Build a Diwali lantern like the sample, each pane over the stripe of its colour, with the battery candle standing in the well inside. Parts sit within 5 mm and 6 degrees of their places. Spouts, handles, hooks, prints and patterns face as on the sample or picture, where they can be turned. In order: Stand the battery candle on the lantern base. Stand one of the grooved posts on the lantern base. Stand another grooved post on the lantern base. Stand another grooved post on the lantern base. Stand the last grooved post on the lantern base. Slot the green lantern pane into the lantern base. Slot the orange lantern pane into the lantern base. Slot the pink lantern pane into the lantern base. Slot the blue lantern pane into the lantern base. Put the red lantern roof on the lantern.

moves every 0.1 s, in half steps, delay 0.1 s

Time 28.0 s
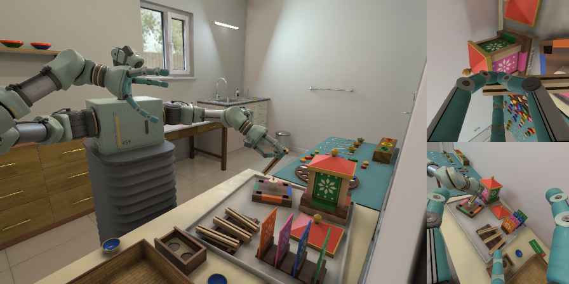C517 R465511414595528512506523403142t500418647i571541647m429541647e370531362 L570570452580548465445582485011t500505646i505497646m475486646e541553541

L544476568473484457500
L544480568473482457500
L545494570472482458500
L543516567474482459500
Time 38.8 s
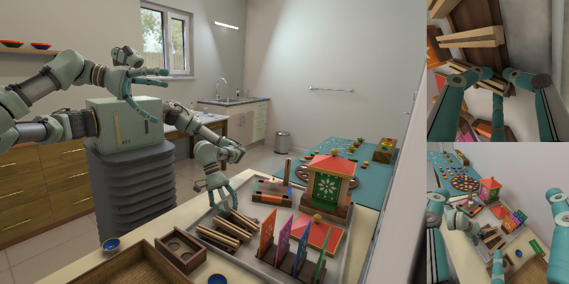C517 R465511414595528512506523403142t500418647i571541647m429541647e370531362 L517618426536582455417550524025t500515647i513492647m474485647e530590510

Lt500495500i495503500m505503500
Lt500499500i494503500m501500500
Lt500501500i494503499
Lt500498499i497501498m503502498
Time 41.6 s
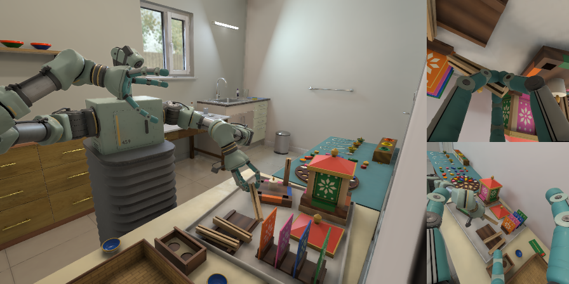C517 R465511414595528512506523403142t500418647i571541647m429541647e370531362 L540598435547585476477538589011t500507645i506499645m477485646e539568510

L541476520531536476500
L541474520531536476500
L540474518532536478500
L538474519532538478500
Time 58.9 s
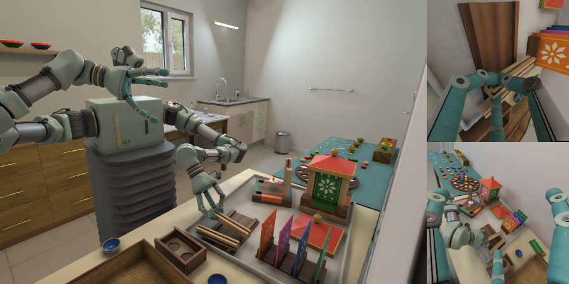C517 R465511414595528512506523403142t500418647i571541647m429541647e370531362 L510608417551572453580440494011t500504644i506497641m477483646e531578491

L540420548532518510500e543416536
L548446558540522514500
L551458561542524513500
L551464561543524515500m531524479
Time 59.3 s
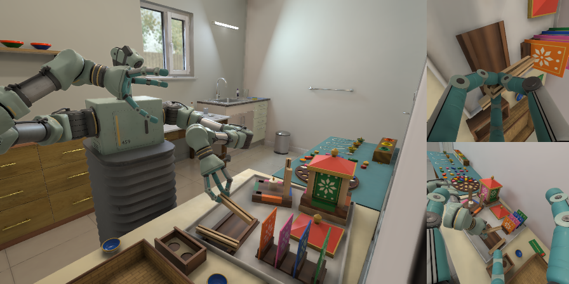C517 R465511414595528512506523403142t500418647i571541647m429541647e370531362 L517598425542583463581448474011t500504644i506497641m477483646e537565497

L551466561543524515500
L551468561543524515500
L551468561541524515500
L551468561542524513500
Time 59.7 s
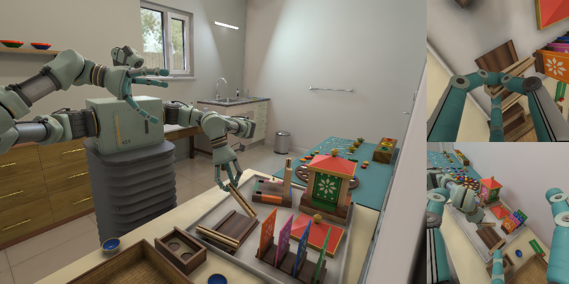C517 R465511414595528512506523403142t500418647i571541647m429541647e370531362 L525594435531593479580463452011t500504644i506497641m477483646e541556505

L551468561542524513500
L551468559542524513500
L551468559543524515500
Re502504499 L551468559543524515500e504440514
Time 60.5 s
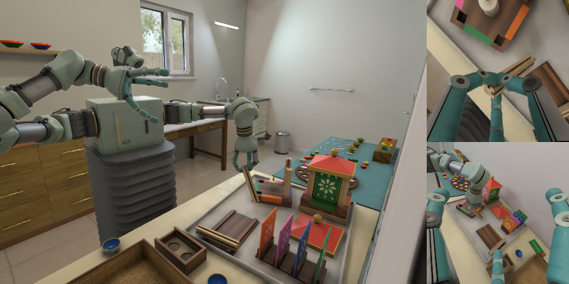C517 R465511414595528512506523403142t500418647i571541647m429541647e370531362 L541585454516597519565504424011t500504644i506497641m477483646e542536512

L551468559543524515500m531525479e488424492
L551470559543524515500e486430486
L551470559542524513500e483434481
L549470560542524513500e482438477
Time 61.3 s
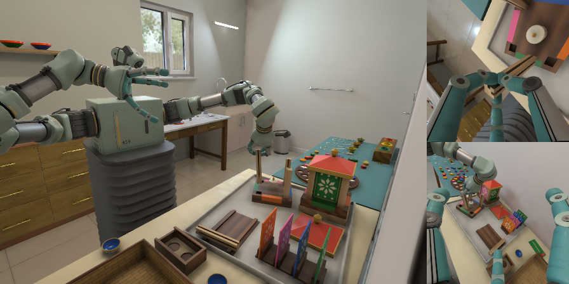C517 R465511414595528512506523403142t500418647i571541647m429541647e370531362 L557576474512581558540549423011t500504644i506497640m476484646e538516508

L540502550535520511500e490488470
L528522536525514509500e498510475
L516536522515508505500e503524481
L505532511e505524487
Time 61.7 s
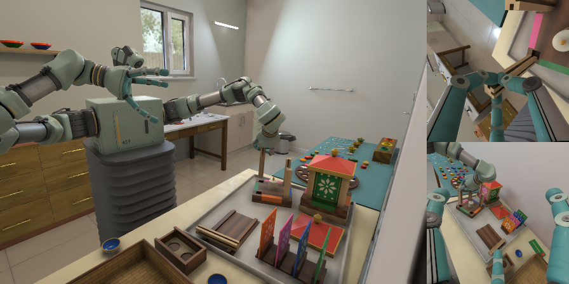C517 R465511414595528512506523403142t500418647i571541647m429541647e370531362 L563578481513571569530563429011t500504644i506497640m476484646e537515505

L500520504502502499500
hold
hold
hold
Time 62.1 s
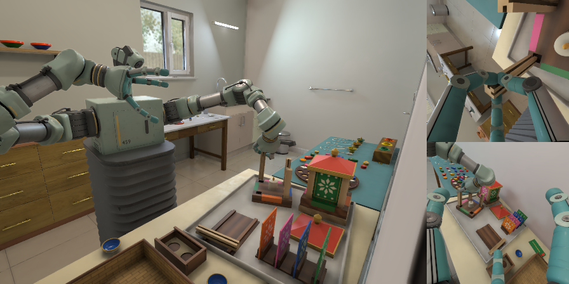C517 R465511414595528512506523403142t500418647i571541647m429541647e370531362 L563581481514571569530564429011t500504644i506497640m476484646e537516505

hold
L498496501
hold
L497496499
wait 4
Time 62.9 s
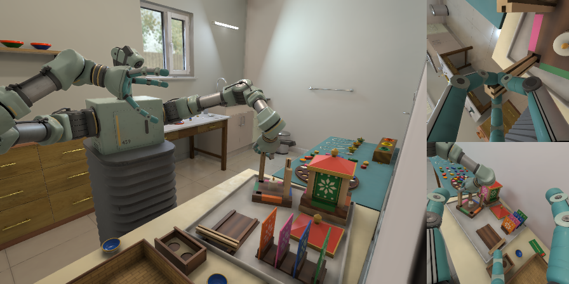C517 R465511414595528512506523403142t500418647i571541647m429541647e370531362 L563581481514571569530564429011t500504644i506497640m476484646e537516504

L497498503497498499500
L497500503497496499500
L497500503495494498500
L498500501495494498500
L498502501
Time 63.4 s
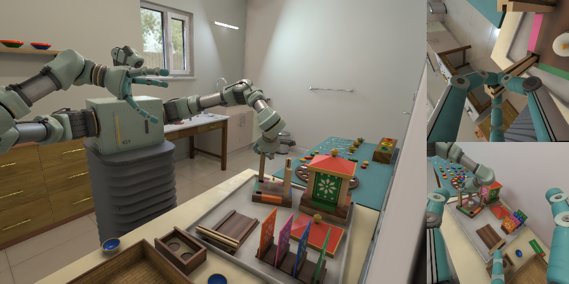C517 R465511414595528512506523403142t500418647i571541647m429541647e370531362 L563582481513572568532562428011t500504644i506497640m476484646e537516505

L498504501
L498504501
L498504501t501478484m531525479
L498506501
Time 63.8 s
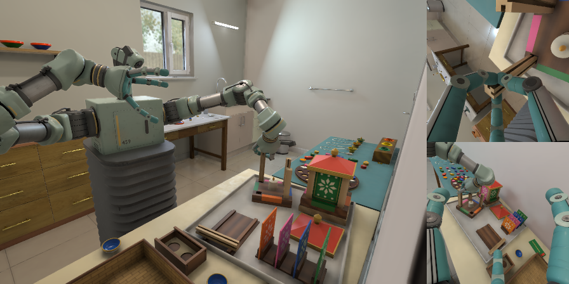C517 R465511414595528512506523403142t500418647i571541647m429541647e370531362 L563583481512573568533561428011t500504644i506497640m476484646e538517506

L496510502
L497516503
L497522503m534521479
L497522503
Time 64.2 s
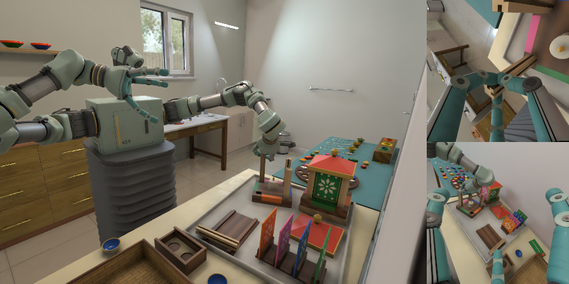C517 R464511414595528512506523403142t500418647i571541647m429541647e370531362 L563584480513573568533561428011t500503644i506496640m476483646e538518505

L499520503
Lt500479485m531526479
hold
hold
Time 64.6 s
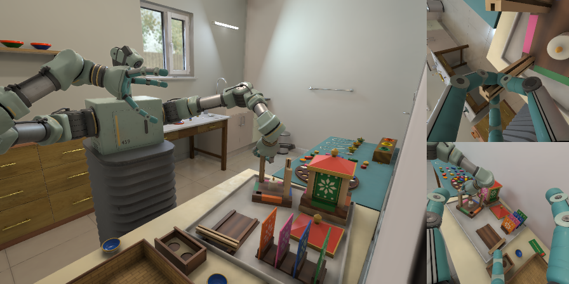C517 R465511414595528512506523403142t500418647i571541647m429541647e370531362 L563586480513573568533561428011t500503644i506497641m477481646e538520505

hold
L498492505
L498482505
L500474504
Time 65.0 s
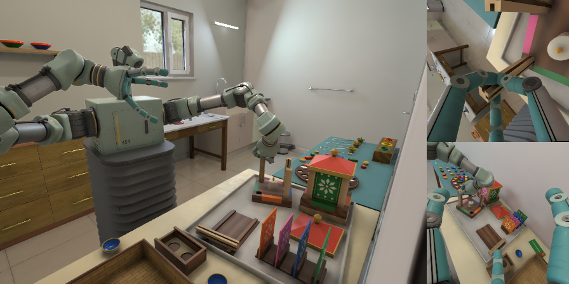C517 R465511414595528512506523403142t500418647i571541647m429541647e370531362 L563586480512573568533561428011t500504644i506497641m477482646e538519505

L499470503
hold
L496486502
hold
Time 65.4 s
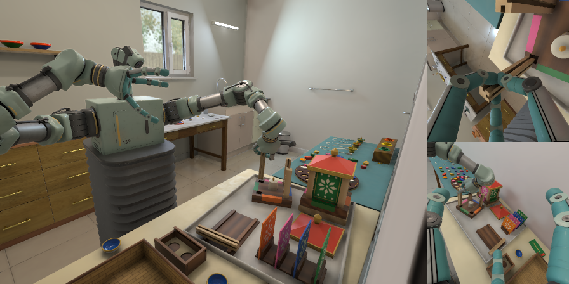C517 R465511414595528512506523403142t500418647i571541647m429541647e370531362 L563582481512573568533561428011t500504644i506497641m477482646e537517506

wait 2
L498500501499496498500
L498504501497492497500
L498508501497490497500
L498508501497490497500
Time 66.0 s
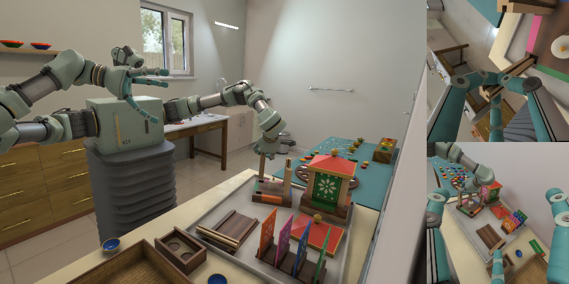C517 R465511414595528512506523403142t500418647i571541647m429541647e370531362 L563583481511573567535560428011t500504644i506497641m477482646e538517506

L498508501
L498506501497496499500
L498504501
L498504501
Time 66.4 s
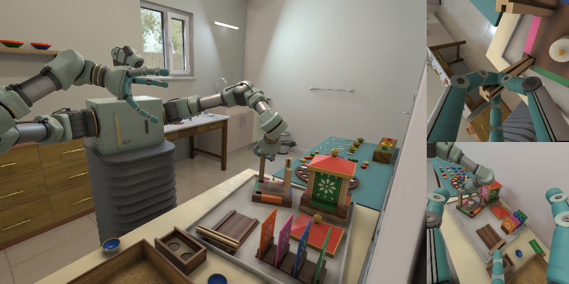C517 R465511414595528512506523403142t500418647i571541647m429541647e370531362 L563584480510574567538559429011t500504644i506497641m477482646e538518506

L499506503m530525479
L499510503
L499516503
L496522502
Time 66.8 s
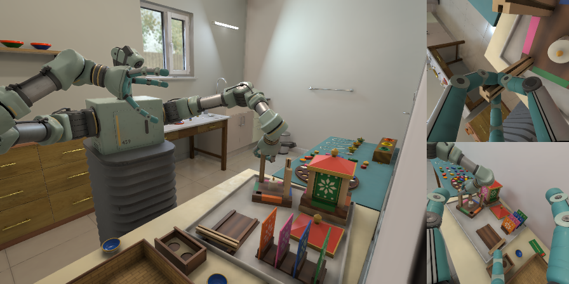C517 R465511414595528512506523403142t500418647i571541647m429541647e370531362 L564586481509574566538559429011t500504644i506497640m477483646e538519506

L496518502
hold
L499510503
hold
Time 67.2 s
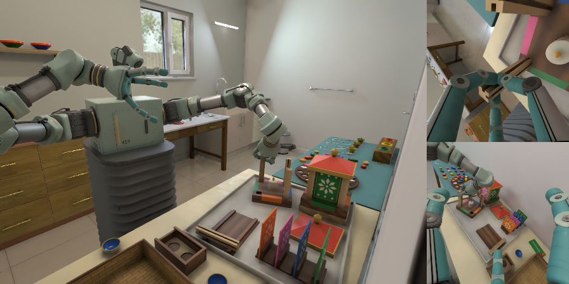C517 R464511414595528512506523403142t500418647i571541647m429541647e370531362 L563587480510574566538559429011t500503644i506497640m477482646e538521505

hold
Lt501478484m529527479
L496514506
L497524508
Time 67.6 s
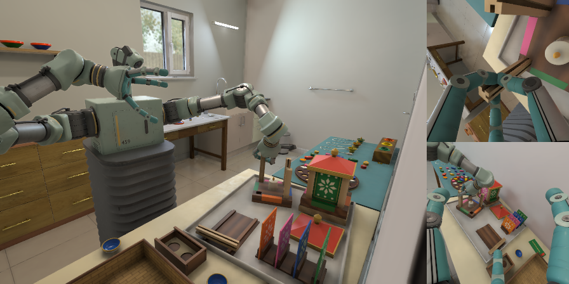C517 R464511414595528512506523403142t500418647i571541647m429541647e370531362 L563587480510574567538559429011t500503644i506497640m478481646e538521505

L498536510
L498542512498500501500
L498540510
hold
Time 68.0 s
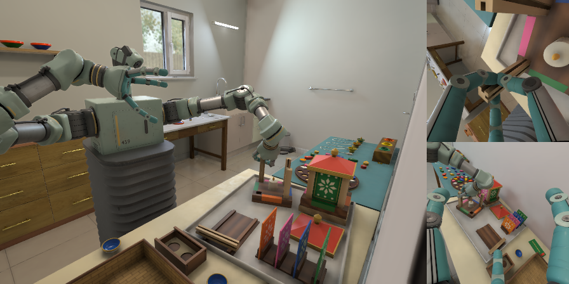C517 R464511414595528512506523403142t500418647i571541647m429541647e370531362 L563591481510574566538559429011t500503644i506497640m478481646e539524506

Lt500479485m531524479
hold
hold
Lt500497498i500500503m516511493
Lt500511500i510494506m490494500
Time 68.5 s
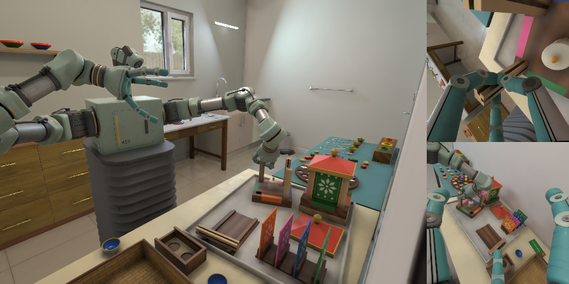C517 R464511414595528512506523403142t500418647i571541647m429541647e370531362 L563593481510575566538558428011t500504644i507497641m477482646e540525506

Lt500509498m490495499
Lt500509498
Lt500513501i505496502m494499500
Lt500508504i502498501m500503501
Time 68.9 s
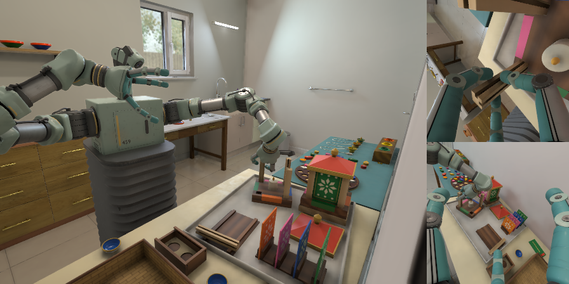C517 R465511414595528512506523403142t500418647i571541647m429541647e370531362 L563594481509575566538559428033t500516643i516491646m468478645e540525506

Li501499500m503504501
Lt500499502m503504501
hold
L499498503
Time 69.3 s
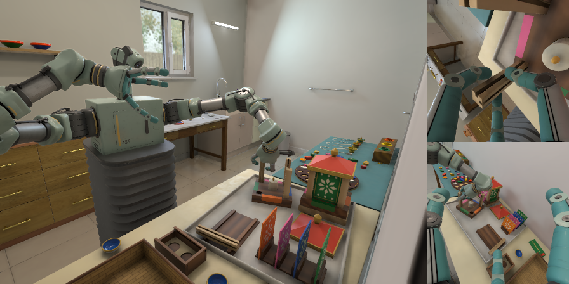C517 R465511414595528512506523403142t500418647i571541647m429541647e370531362 L563594481509575566538558428034t500520646i517490646m470482646e540525506

Lm501501500
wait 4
L494476492
L492452480499500498500
L486424462497498493500
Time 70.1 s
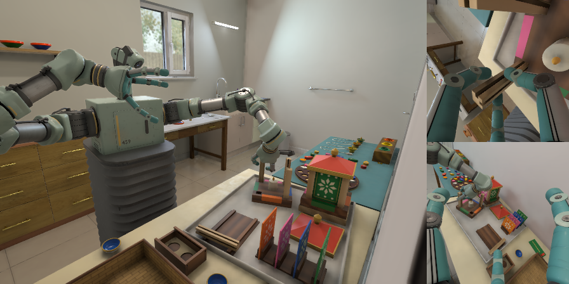C517 R465511414595528512506523403142t500418647i571541647m429541647e370531362 L563593481509575566538559428033t500519646i517490646m471482646e539523506

L483408453495496487500
L478406446492492475500
L476410443488488466500
L475420441487484458500
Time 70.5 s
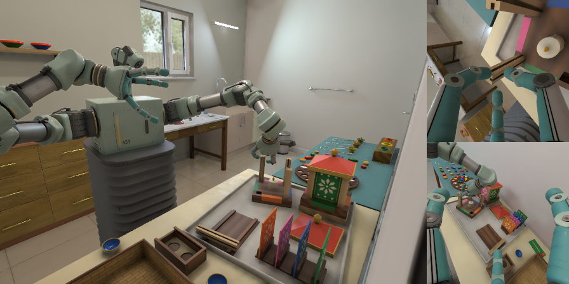C517 R465511414595528512506523403142t500418647i571541647m429541647e370531362 L561580473514576564544553428033t500519646i517490646m471482646e535513501

L475428439483484455500
L473438440481484454500
L470450439479484455500
L467466438475484456500
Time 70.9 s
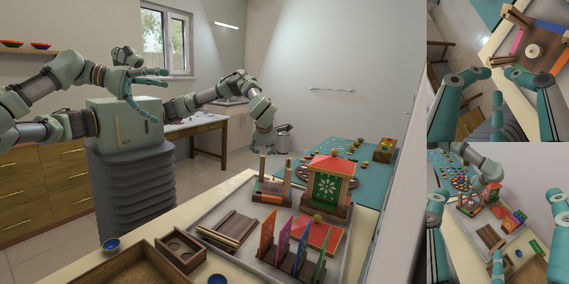C517 R465511414595528512506523403142t500418647i571541647m429541647e370531362 L557569463527576559561533428033t500519646i517490646m471482646e529503495

L467482436474486459500
L464498435470486460500
L462510436469486463500e485502463
L460516434466486464500e490512465
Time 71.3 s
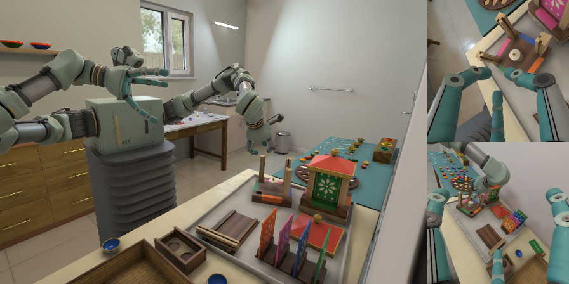C517 R465511414595528512506523403142t500418647i571541647m429541647e370531362 L553567453540576551572508431033t500519646i517490646m471483646e524499490

L457520433463488468500e492516466
L453520433459488469500
L448520433456488473500
L444520434455488475500
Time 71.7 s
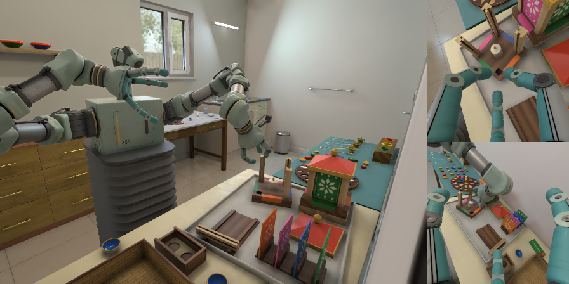C517 R465511414595528512506523403142t500418647i571541647m429541647e370531362 L546570441551577538576481438033t500519646i517490646m471483646e522500485

L440520434455488480500
L436520436454488482500
L432520435452488488500
L426522438450490490500
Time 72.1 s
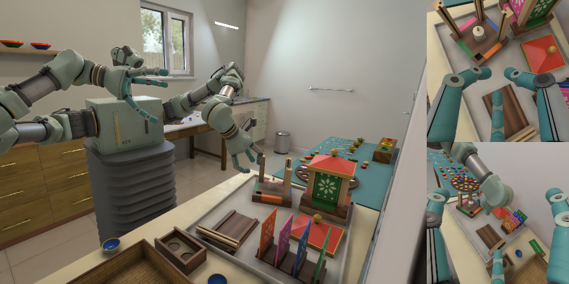C517 R464511414595528512506523403142t500418647i571541647m429541647e370531362 L537574430558578523576458450033t500519646i517490646m471483646e518500479

L423522439450490495500
L419528441449490497500
L415534442449490502500
L408550445448490506500
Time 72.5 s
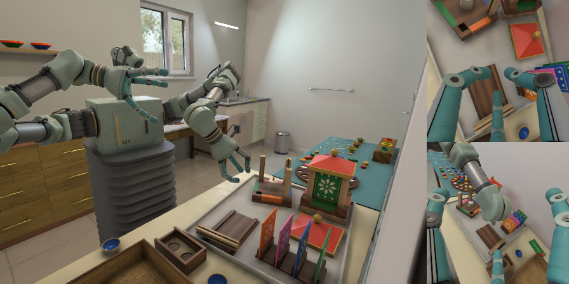C517 R464511414595528512506523403142t500418647i571541647m429541647e370531362 L525578419560580505576444468033t500519646i517490646m471483646e515500474

L406564451451490512500
L403580454452490516500
L402590458456490518500
L407594463458492518500
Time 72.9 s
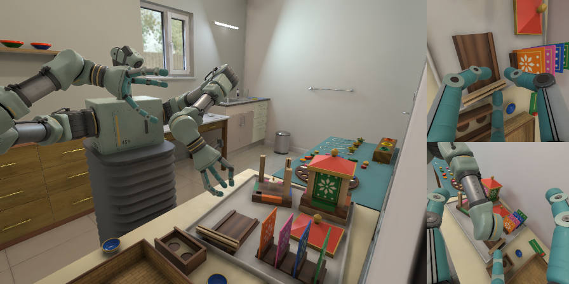C517 R464511414595528512506523403142t500418647i571541647m429541647e370531362 L510588410556582486581442488033t500519646i517490646m471483646e512505467

L413592469462494518500
L432582478469496515500
L453566487479496511500
L476540495
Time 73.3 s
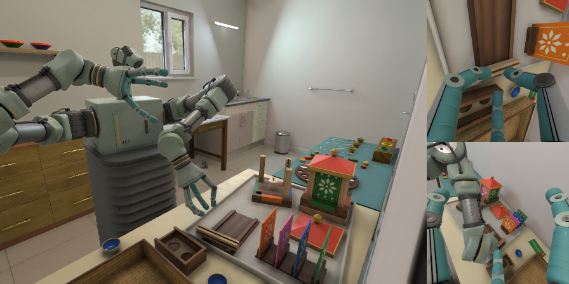C517 R464511414595528512506523403142t500418647i571541647m429541647e370531362 L497603404550582472586449502033t500519646i517490646m471483646e510515460

hold
L498504501
hold
hold
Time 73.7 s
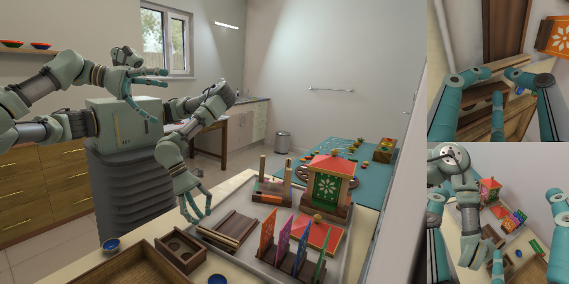C517 R464511414595528512506523403142t500418647i571541647m429541647e371531362 L495607404548582470587451505033t500519646i517490646m471483646e510518458

hold
hold
hold
L502498506
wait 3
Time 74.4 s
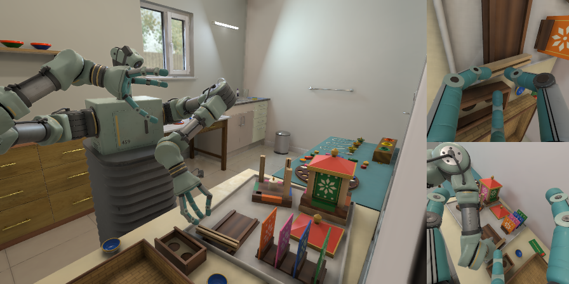C517 R464511414595528512506523403142t500418647i571541647m429541647e370531362 L495607404548582470587451505033t500519646i517490646m471483646e510518459

hold
L501514502
L501530502
L500544500
L501548502
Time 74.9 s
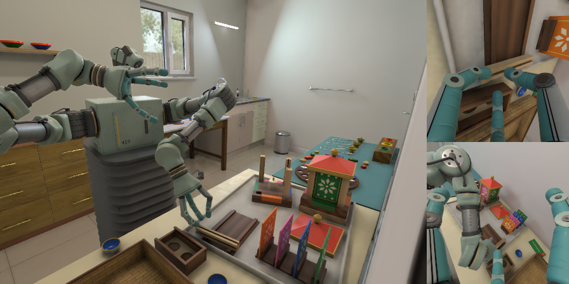C517 R464511414595528512506523403142t500418647i571541647m429541647e370531362 L495611404548582470587451505033t500519646i517490646m471483646e511521458

L501544502
L499538503
L499524503
hold
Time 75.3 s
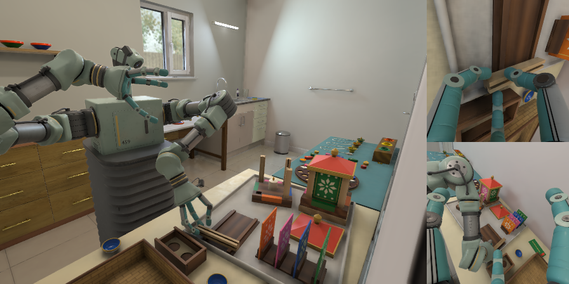C517 R464511414595528512506523403142t500418647i571541647m429541647e370531362 L495617404548582470587451505033t500519646i517490646m471483646e511526456

hold
hold
Lt500496500i497502500m503502500
Li496502500m504503500
Lt500495500i496502500
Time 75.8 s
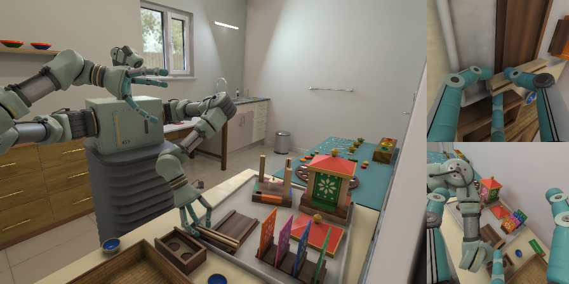C517 R464511414595528512506523403142t500418647i571541647m429541647e370531362 L495618404548582470587451504028t500517646i515491647m473484646e511527456

Lt500495500i496503500m504502500
Li496503500m504502500
Lt500495500i496503500m501501500
Lt500495500i495502500m499500500
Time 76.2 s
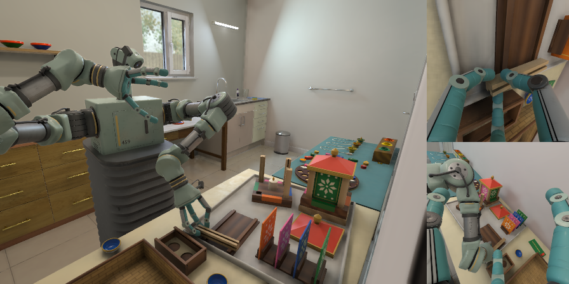C517 R464511414595528512506523403142t500418647i571541647m429541647e371531362 L495618404548582470587451505020t500513647i511494647m475485647e511527456

Lt500494500i495502500
Lt500494500i495503500
Lt500494500i495503500
Lt500490494i488507492m514508495
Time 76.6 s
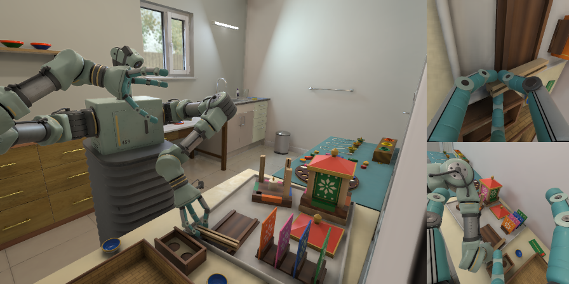C517 R464511414595528512506523403142t500418647i571541647m429541647e371531362 L495618404548582470587451505016t500508648i507496648m472484647e511527456

Lt500481486i476514480m527515486
Lt500475480i469518469m536520478
Li470517471m534520479
L501484502
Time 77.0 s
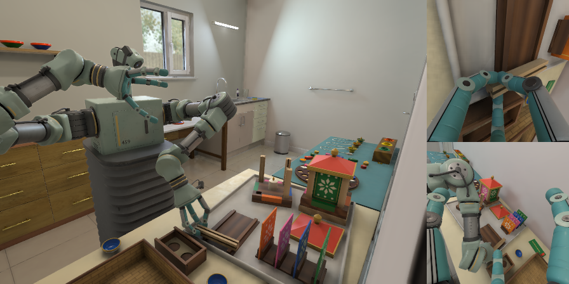C517 R464511414595528512506523403142t500418647i571541647m429541647e371531362 L495618404548582470587451504011t500505645i505497646m475486646e511527456

L502460504i471517473m533519480e507480512
L508440510496496506500
L521434524494486516500
L532442536489476526500
